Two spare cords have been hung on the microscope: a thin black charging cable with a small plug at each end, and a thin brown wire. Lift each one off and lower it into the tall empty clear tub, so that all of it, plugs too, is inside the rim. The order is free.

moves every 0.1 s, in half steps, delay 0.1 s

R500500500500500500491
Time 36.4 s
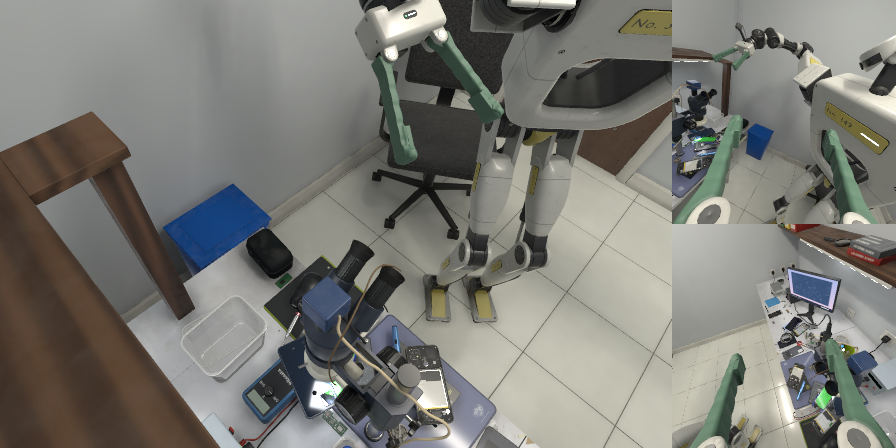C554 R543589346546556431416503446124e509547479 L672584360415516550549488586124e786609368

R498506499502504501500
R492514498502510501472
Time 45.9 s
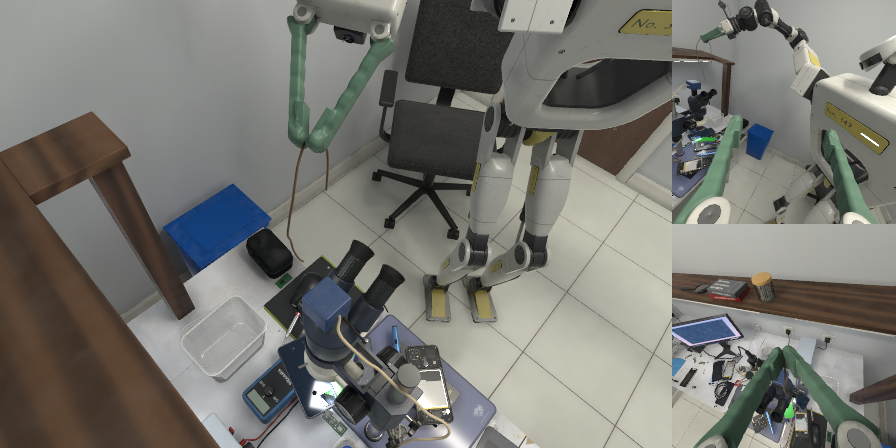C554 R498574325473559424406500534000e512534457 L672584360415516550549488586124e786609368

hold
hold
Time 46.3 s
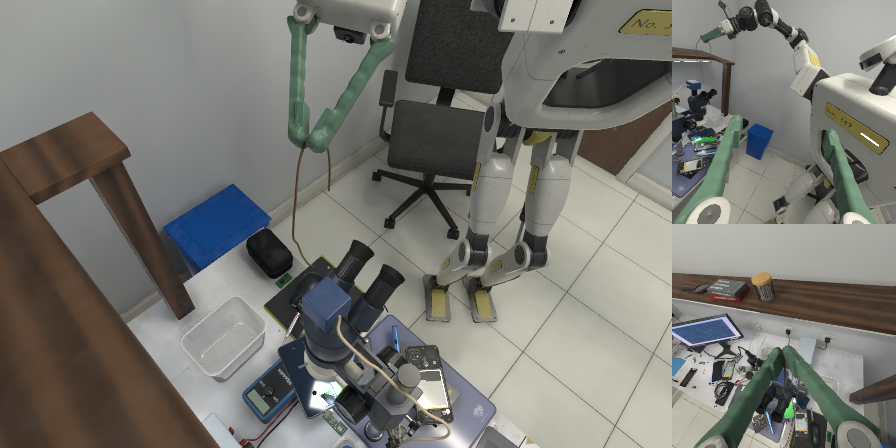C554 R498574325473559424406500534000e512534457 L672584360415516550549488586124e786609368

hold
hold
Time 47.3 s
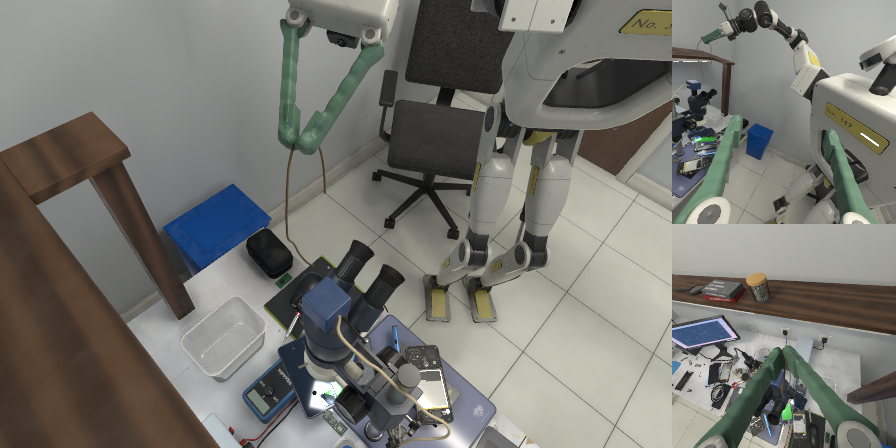C554 R493576326469559425408500538000e511535458 L672584360415516550549488586124e786609368

R418534518499522502500e492514503
R410538521497524501500e490516502
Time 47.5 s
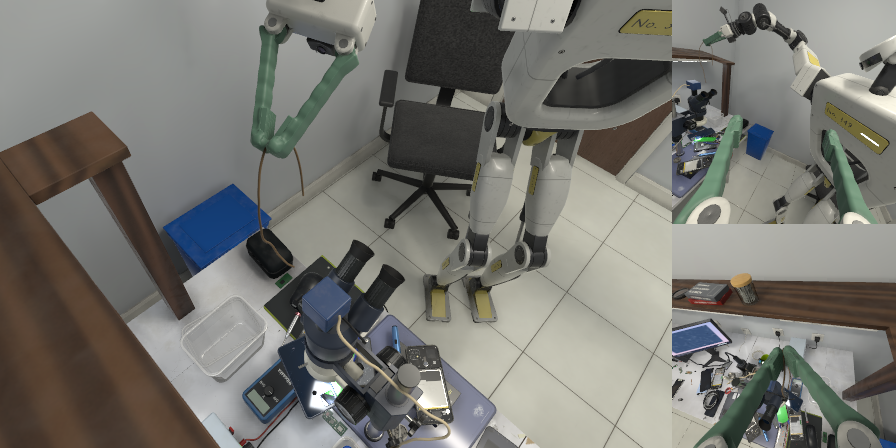C554 R486579327464559427410500544000e510536458 L672584360415516550549488586124e786609368

R410544521497524501500
R412552522499524502500
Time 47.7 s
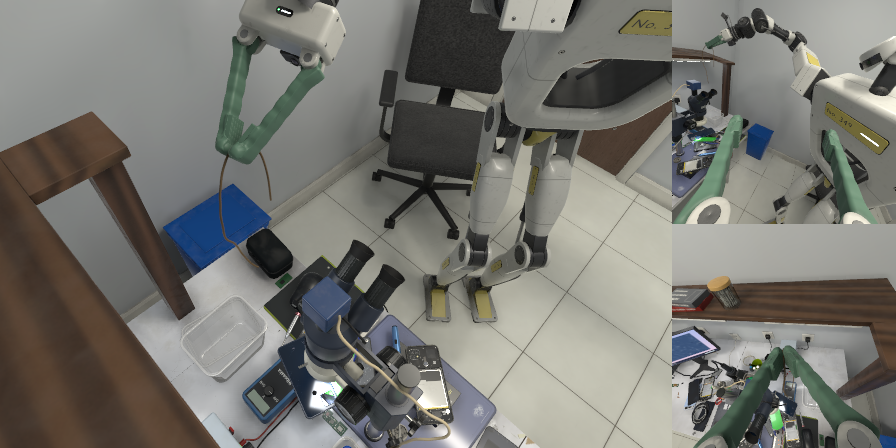C554 R474584330457558431415500553000e508539458 L672584360415516550549488586124e786609368

R420566519499524502500
R433576517499522502500
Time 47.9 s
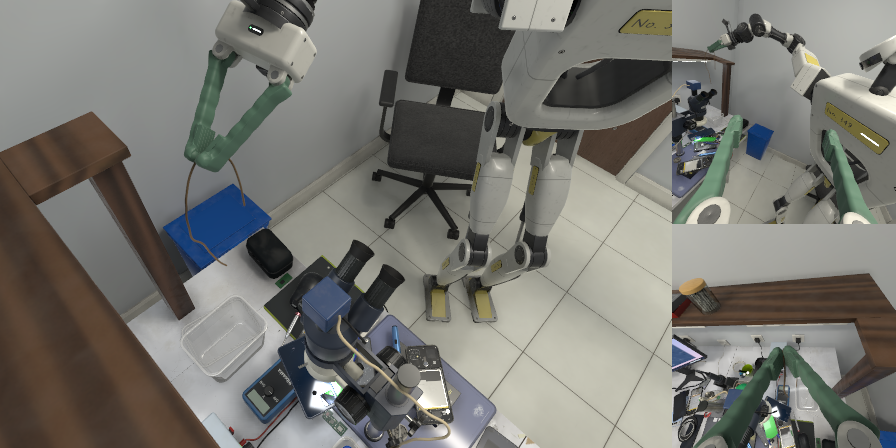C554 R467589332452558434419500559000e507541457 L672584360415516550549488586124e786609368

R448586513502518501500
R462592512503514499500
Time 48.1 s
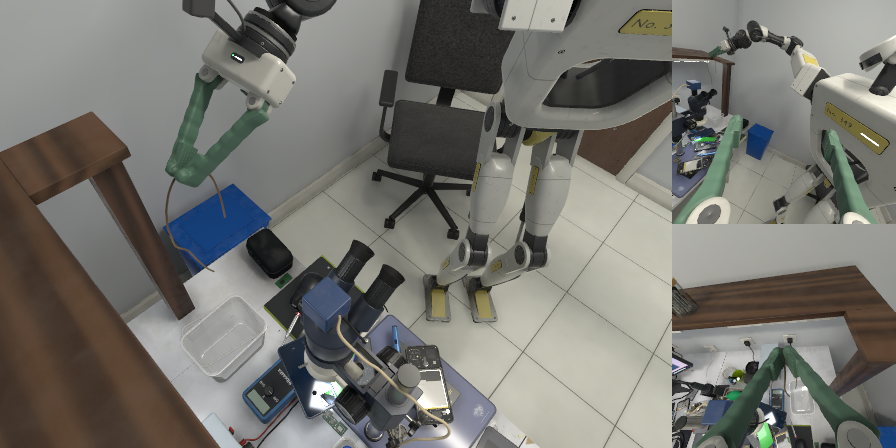C554 R460598333447557438424500565000e505545456 L672584360415516550549488586124e786609368

R477598510501510498500
R487602507502508496500
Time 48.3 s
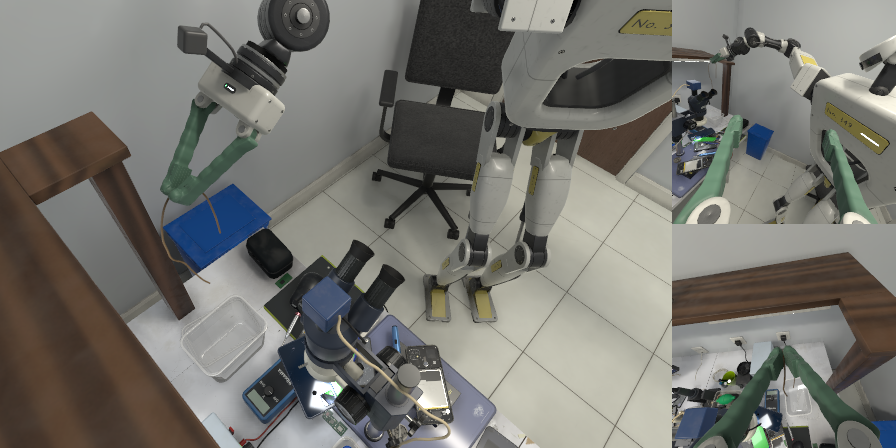C554 R456609335444558441427500568000e503549454 L672584360415516550549488586124e786609368

R493602505504506497500
R494604503504506497500
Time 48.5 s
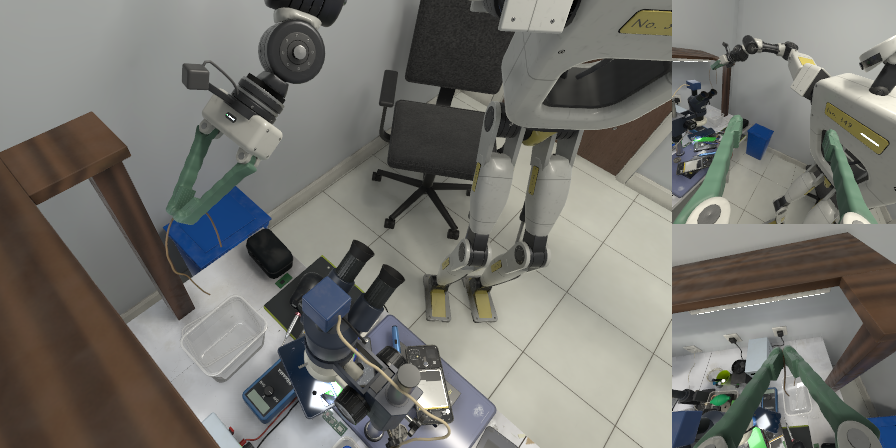C554 R455620335444560443429500570000e501554453 L672584360415516550549488586124e786609368

R495604504504506497500
R495604504504506497500
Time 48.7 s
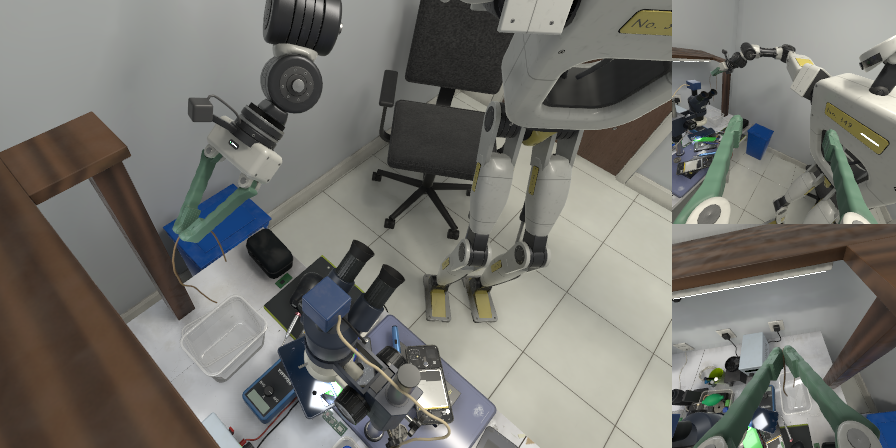C554 R454634336443561445431500572000e498561449 L672584360415516550549488586124e786609368

R495602504502504496500
R495602504502504496500
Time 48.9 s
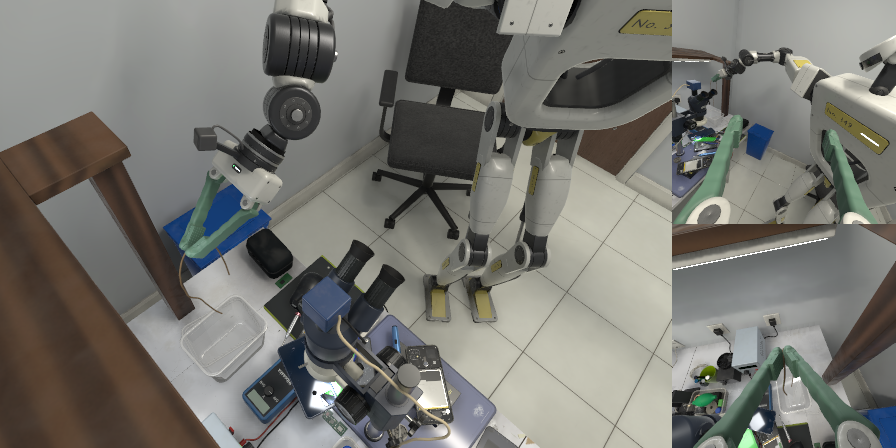C554 R454643336443562447432500573000e497564448 L672584360415516550549488586124e786609368

R492600507504504497500
R492600507504504497500
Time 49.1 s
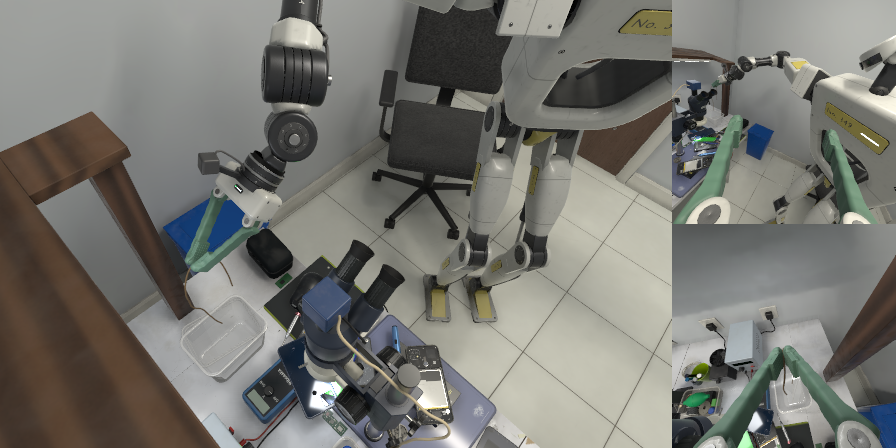C554 R453654337443564448433500574000e496570446 L672584360415516550549488586124e786609368

R490598506
R490596506502502496500
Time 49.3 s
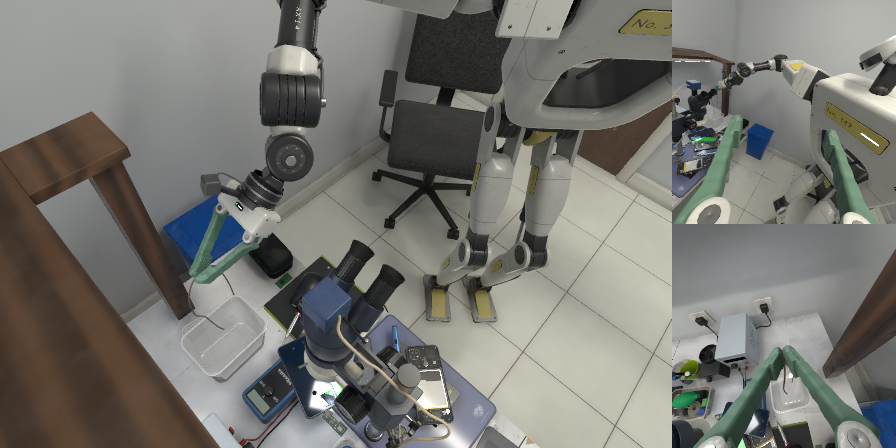C554 R452665337443565450434499575000e494577445 L672584360415516550549488586124e786609368

R489594508503500495500
R489592508504500497500
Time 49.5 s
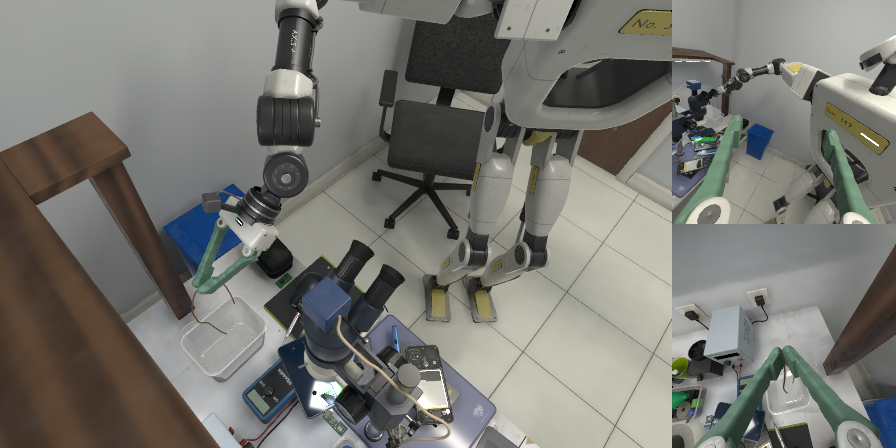C554 R451675338443566451434500575000e494584443 L672584360415516550549488586124e786609368

R490588506504500497500
R494586503505500496500
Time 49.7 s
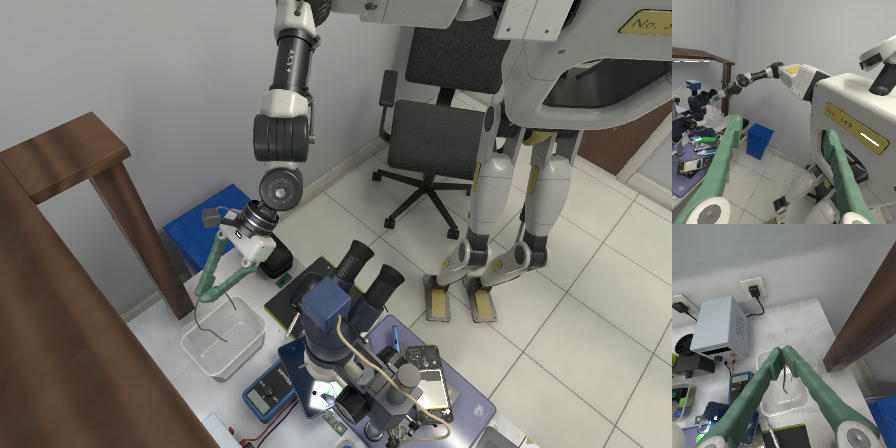C554 R450686339444568452434499575000e494591443 L672584360415516550549488586124e786609368

R496580500503500495500
R498572499503500495500
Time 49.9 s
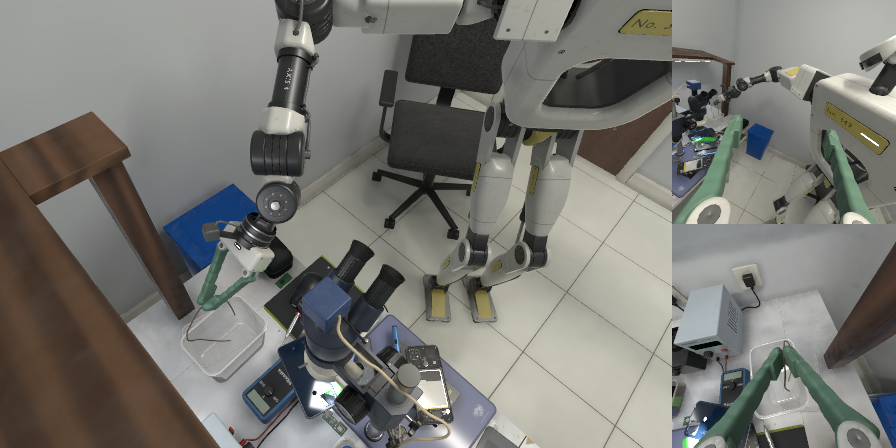C554 R449695339446570453434499575000e494599442 L672584360415516550549488586124e786609368

R498554499504500497500
R498536499503500499500
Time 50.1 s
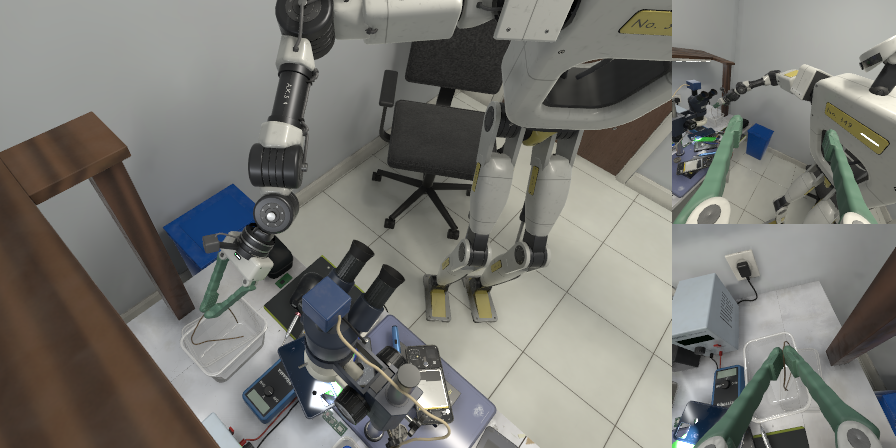C554 R449702339447571454434500575000e495606441 L672584360415516550549488586124e786609368

R500516500
hold
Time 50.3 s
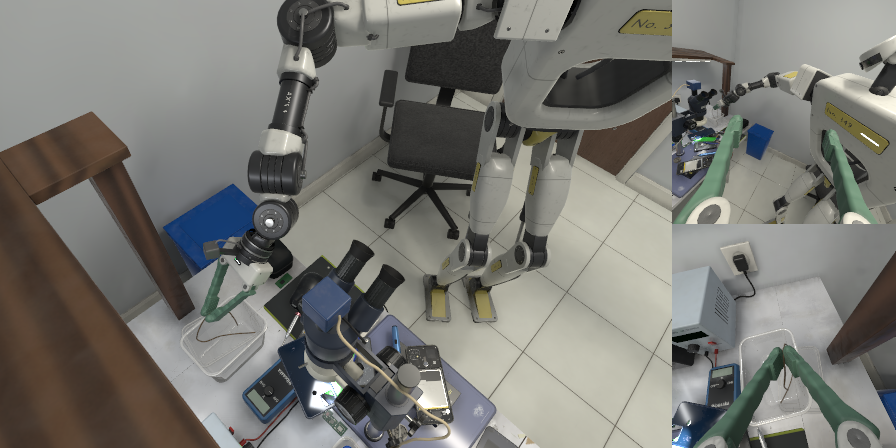C554 R449706339447572455434499575000e496610440 L672584360415516550549488586124e786609368

hold
hold
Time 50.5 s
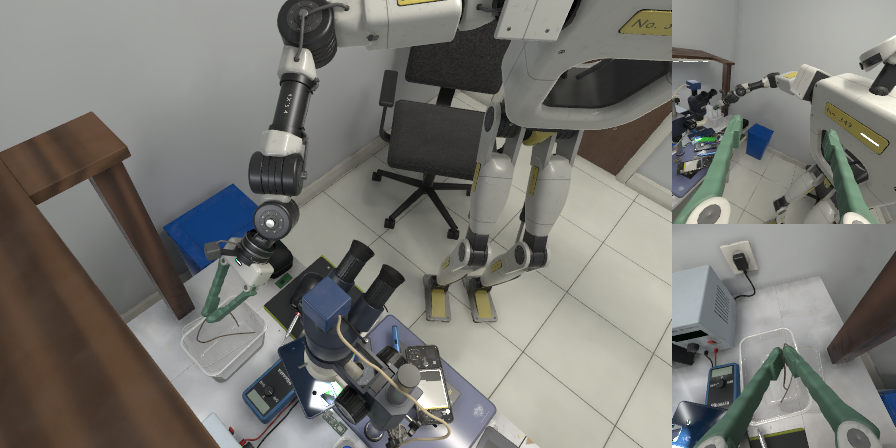C554 R449706339447572454434499575000e496610440 L672584360415516550549488586124e786609368

hold
hold
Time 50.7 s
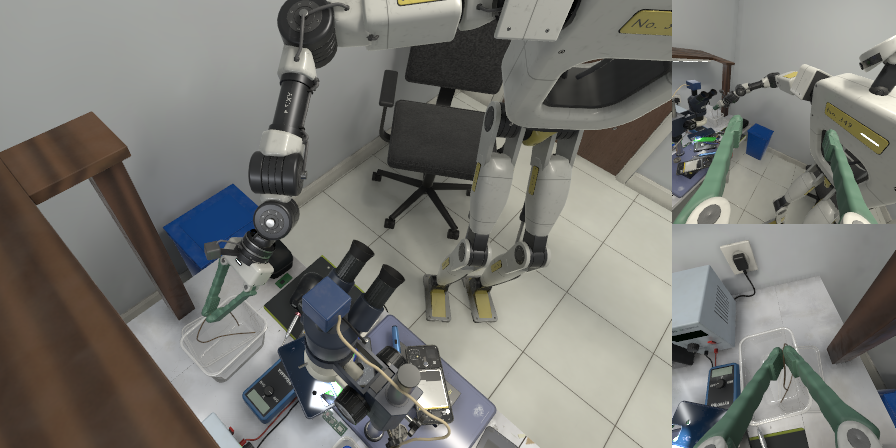C554 R449706339447571454434499575000e496610440 L672584360415516550549488586124e786609368

hold
R502512496
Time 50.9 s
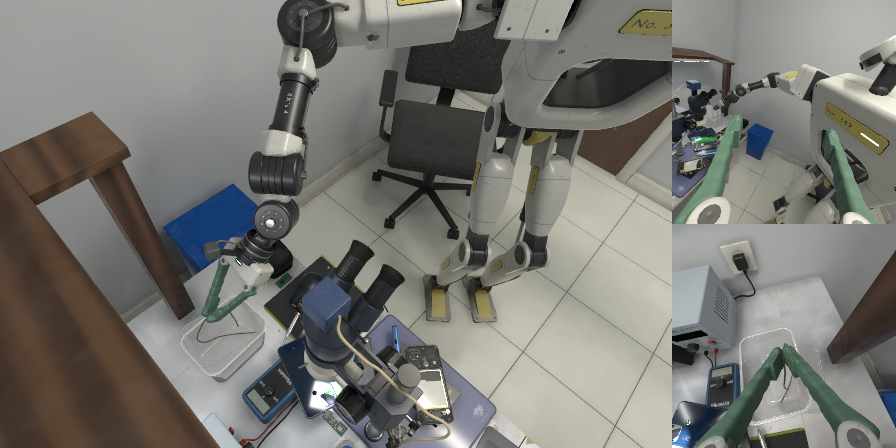C554 R449706339447572454434499575000e496610440 L672584360415516550549488586124e786609368

R506524492501500498500
R514538487
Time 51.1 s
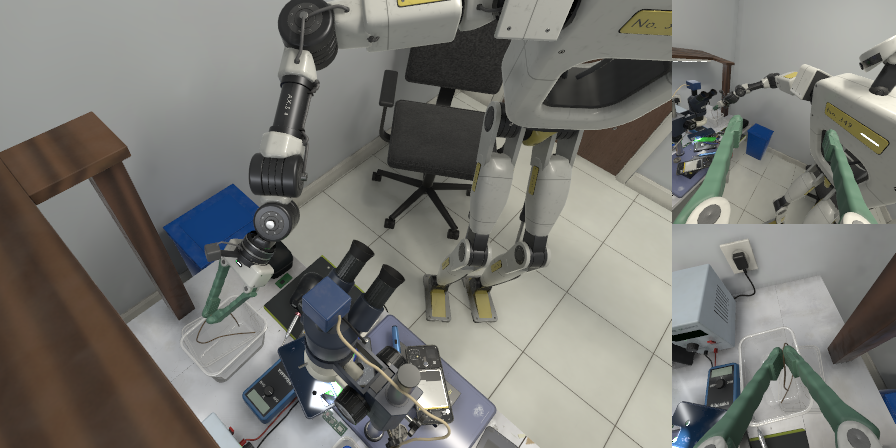C554 R449707338447572455434499575000e496611440 L672584360415516550549488586124e786609368

R516546483
R516552483501500498500
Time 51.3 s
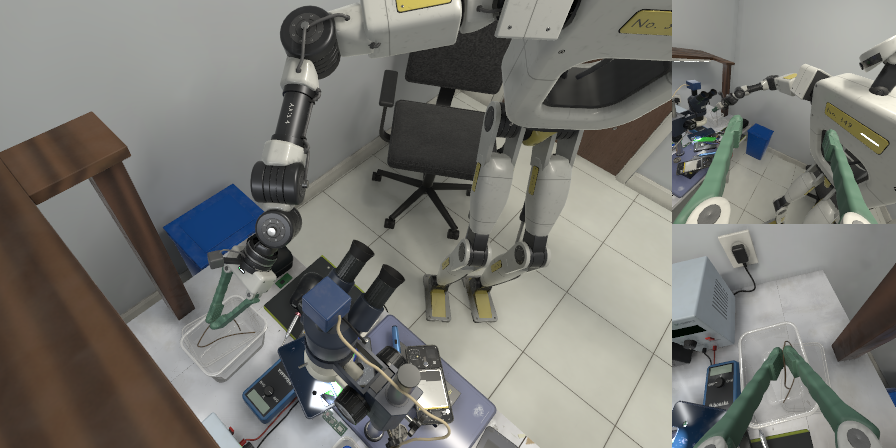C554 R451712337448572455434499575000e497615439 L672584360415516550549488586124e786609368

R516548483
R515540485
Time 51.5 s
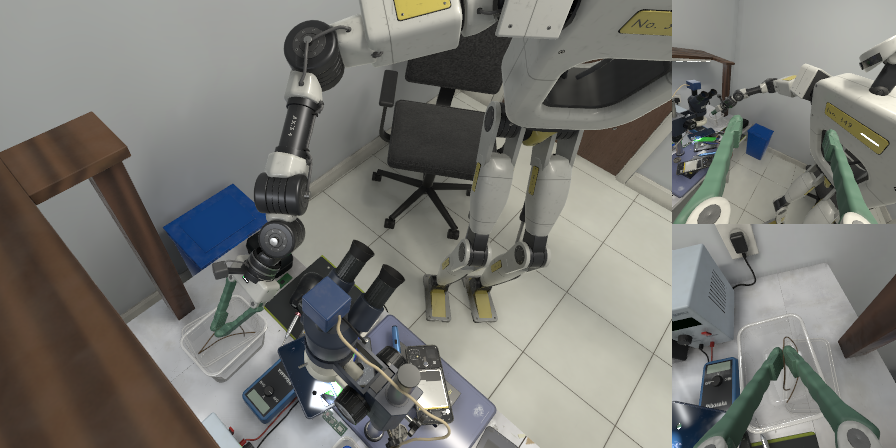C554 R452717335448573455434500575000e499621437 L672584360415516550549488586124e786609368

R510530489498500499536
R505514496
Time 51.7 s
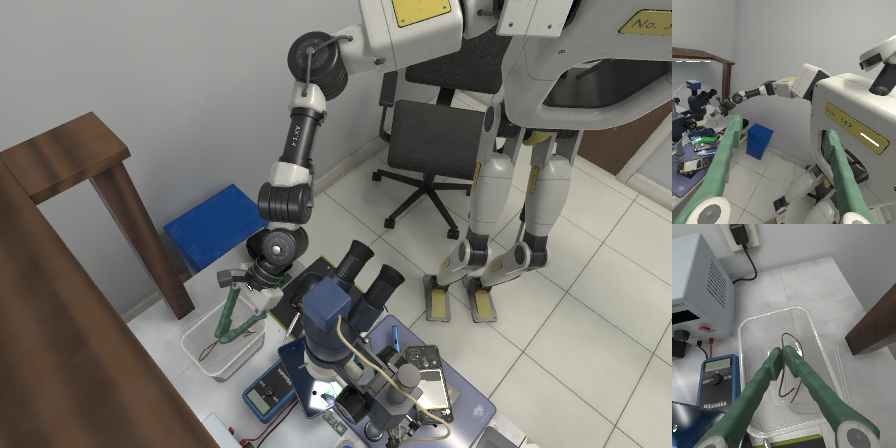C554 R454721333448573455434500575000e501625435 L672584360415516550549488586124e786609368

hold
R500500500
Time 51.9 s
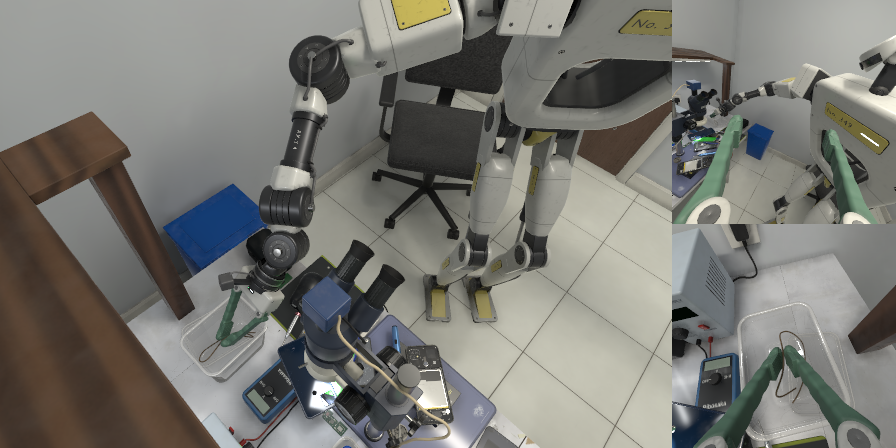C554 R454723333449573455434500575005e502627435 L672584360415516550549488586124e786609368

hold
hold
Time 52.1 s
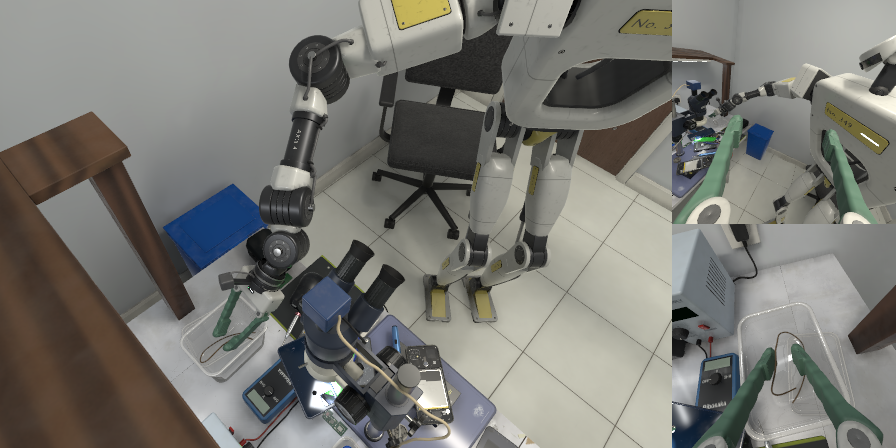C554 R454723333449573455434500575031e502627435 L672584360415516550549488586124e786609368

hold
hold
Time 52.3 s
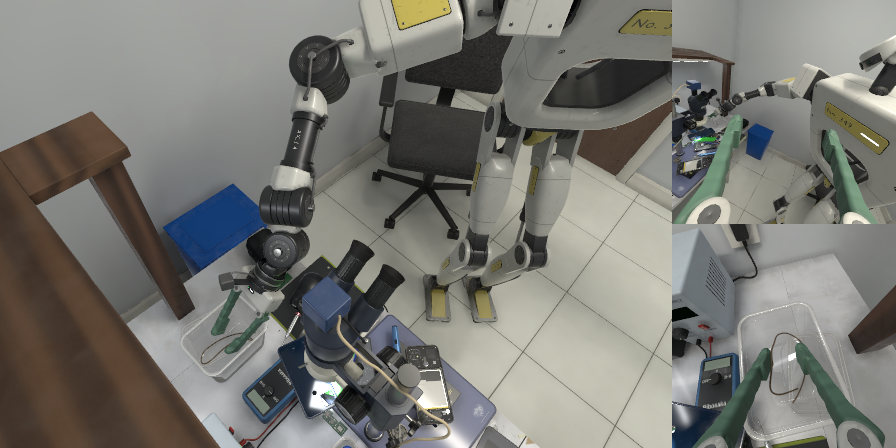C554 R454723333449573455434500575036e502627435 L672584360415516550549488586124e786609368

hold
R502488501500494500500
R503474499500488500500
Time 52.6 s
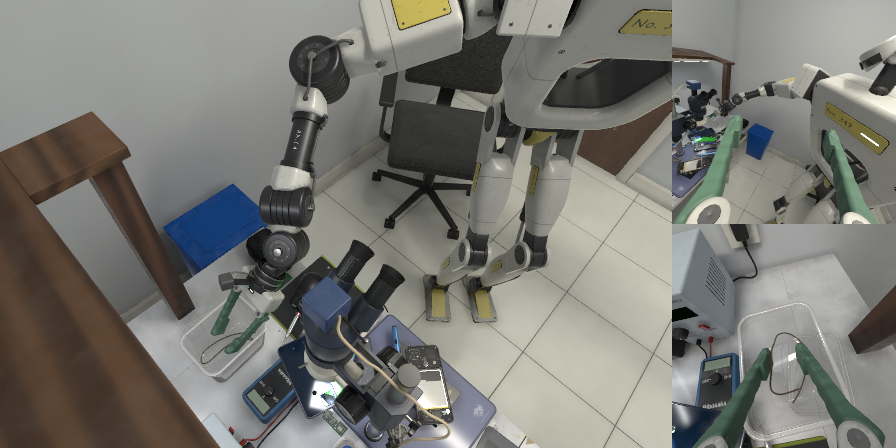C554 R454723333449573455434500575036e502627435 L672584360415516550549488586124e786609368

R504456500500480500500
R509444500500474500500
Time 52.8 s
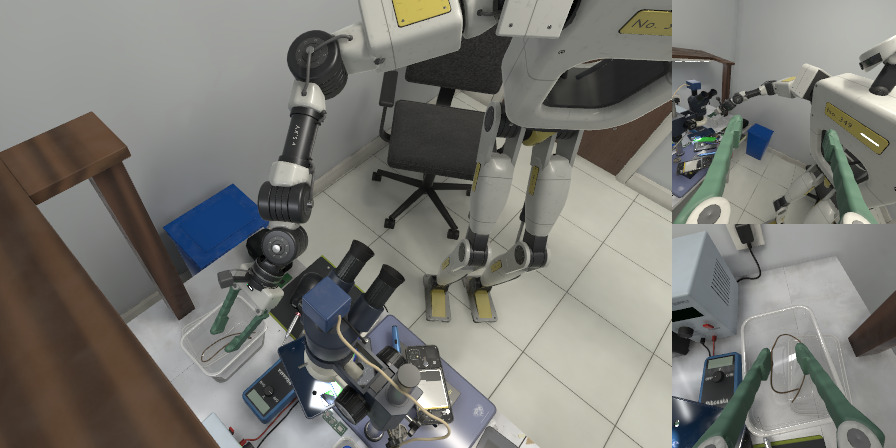C554 R454720333450573452431500572036e501624436 L672584360415516550549488586124e786609368

R510434498499470502500
R513434500499468502500
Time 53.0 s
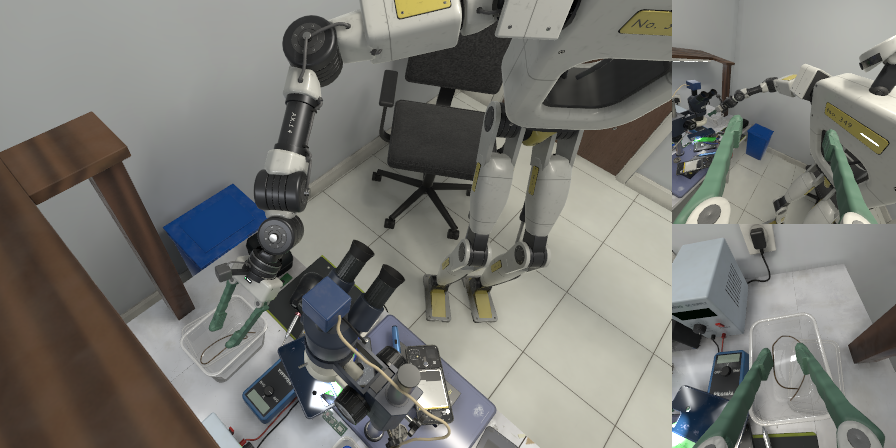C554 R455714333455572448425500566036e498617439 L672584360415516550549488586124e786609368

R518438500500466500500
R522444500500466500500
